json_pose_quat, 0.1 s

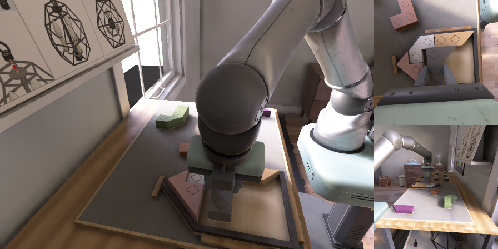R 402 425 77, 1 -33 -94, -100 -1 -1, 38. Base. Camera 394 724 392, 21 -83 -53, -97 -23 -2
{"arm": {"position": [0.402, 0.425, 0.077], "rotation": [0.115, 0.699, -0.695, 0.120], "gripper": 0.038}, "base": [0.000, 0.000, 0.000]}

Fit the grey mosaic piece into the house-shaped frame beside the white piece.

{"arm": {"position": [0.402, 0.424, 0.075], "rotation": [0.115, 0.700, -0.695, 0.119], "gripper": 0.030}}
